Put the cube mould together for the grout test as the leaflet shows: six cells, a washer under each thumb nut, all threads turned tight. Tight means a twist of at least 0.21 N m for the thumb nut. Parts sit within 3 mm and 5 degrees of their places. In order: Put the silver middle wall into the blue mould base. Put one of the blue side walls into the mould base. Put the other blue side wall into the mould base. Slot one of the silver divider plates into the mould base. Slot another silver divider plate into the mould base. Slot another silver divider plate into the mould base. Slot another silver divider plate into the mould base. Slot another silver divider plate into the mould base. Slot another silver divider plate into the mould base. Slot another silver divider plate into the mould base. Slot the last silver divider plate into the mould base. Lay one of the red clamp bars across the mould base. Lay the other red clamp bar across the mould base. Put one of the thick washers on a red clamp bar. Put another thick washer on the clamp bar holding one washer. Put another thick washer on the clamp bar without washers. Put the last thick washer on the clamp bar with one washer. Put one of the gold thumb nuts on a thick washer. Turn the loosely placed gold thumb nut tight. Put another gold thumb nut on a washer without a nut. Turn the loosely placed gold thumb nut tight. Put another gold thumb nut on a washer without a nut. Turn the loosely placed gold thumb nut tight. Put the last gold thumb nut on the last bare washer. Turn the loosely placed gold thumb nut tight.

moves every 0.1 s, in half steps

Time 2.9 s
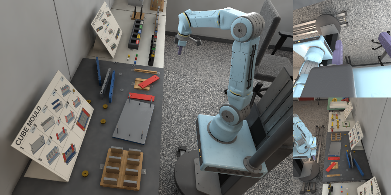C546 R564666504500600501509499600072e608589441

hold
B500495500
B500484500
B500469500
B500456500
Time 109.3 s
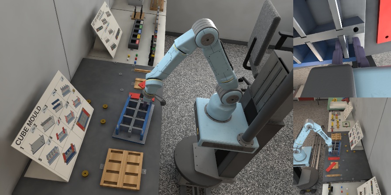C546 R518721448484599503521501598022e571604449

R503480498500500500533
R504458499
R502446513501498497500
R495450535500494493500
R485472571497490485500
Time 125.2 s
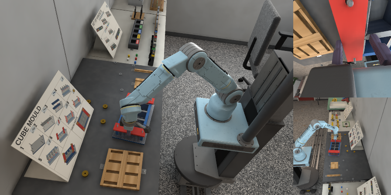C546 R499715396500600501520499598055e558619427

R498466504
R494450526
R488448554500498500478
R485462581500496500500
R485480595500496500500
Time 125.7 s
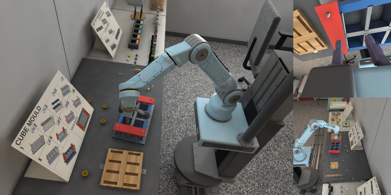C546 R496704410500600501518499598040e561614434

R482492602500496500500
R482496605499496498500
R481500603499496498500
R481500603498496501500
R482500605499496503500
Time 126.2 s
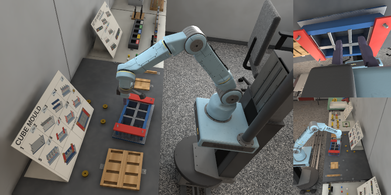C546 R491703438500600500514500599033e560612449

R482500605500496500500
R482500602500496500500
R482502605500496500500
R482506605500496500500
R482516602500496500500
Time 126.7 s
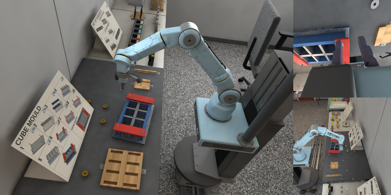C546 R486704466500600500510500599033e558615463

R484536593
R486556582501498502500
R488574564
R491582547
R496572529
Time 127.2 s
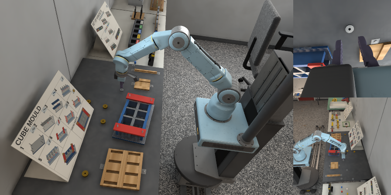C546 R483722485500600500509500600033e551626474

R497552514
R499526506
hold
hold
hold
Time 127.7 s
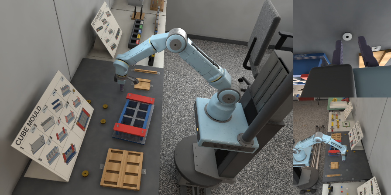C546 R483727486499600500509500600033e549630476

R501508497
R501516497
R500522500
R500520500500498500492
R499512503
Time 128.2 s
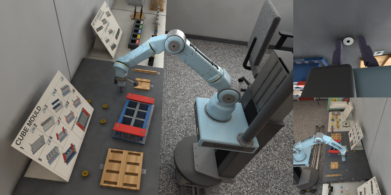C546 R483731486499600500508500600030e547632476

R499506503500500500500
hold
R501500502
R501500502500500500475
hold
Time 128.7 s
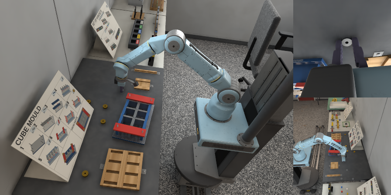C546 R483731486499600500508500600020e547632477

hold
hold
hold
hold
R501478494
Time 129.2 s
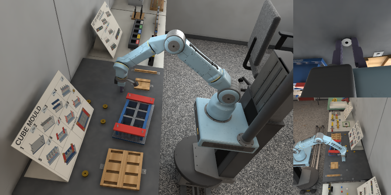C546 R483731486499600500509500600019e547632477

R505454487
R514430471e530452487
R522418454
R529420436
R535432423
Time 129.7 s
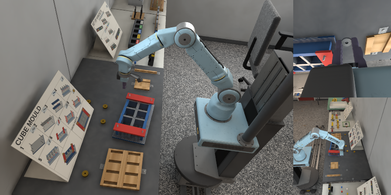C546 R489712474499600501508500600019e556619471

R537446416
R538462421
R529486439
R517506464
R506516484
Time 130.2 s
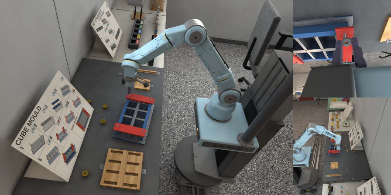C546 R496707458499600501508500600019e563610461

R503516493
R502512499
R500506500
hold
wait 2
R498504501499500503500
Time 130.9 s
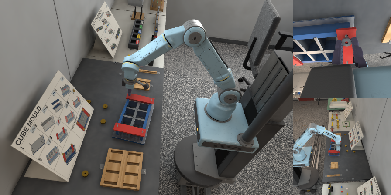C546 R496709458499600500508500600019e562611461

R498506501499502503500
R498508501
R500510500
R500512500
R500514500
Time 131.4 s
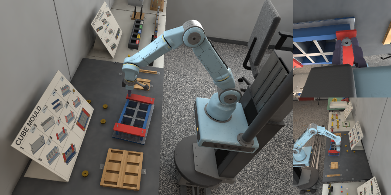C546 R496711458498600500509500600019e561612461

R500514500
R500510500
R500506500
R500504500500500500514
hold
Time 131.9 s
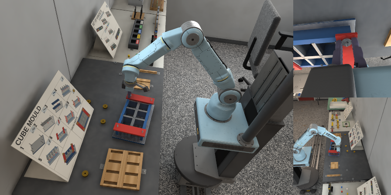C546 R496713458498600500509500600021e560613461

hold
hold
hold
hold
R498484501
R496466508
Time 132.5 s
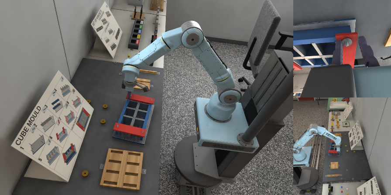C546 R496712458498600500509500600033e561612461

R491456533
R483456560
R475470585
R473486596
R472496601
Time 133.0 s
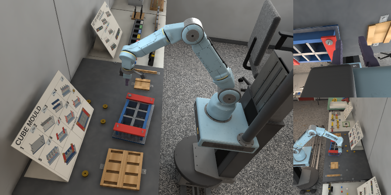C546 R491703475498600500509500600033e562613469

R471498602499498498500
R471502602
R472504601
R474506600
R473516599
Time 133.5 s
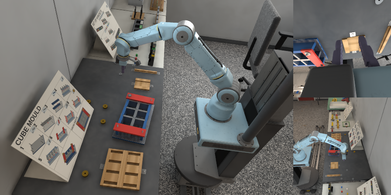C546 R483703503499600500508500600033e556623483

R474538590
R478556581
R482574563
R486584546
R492572527
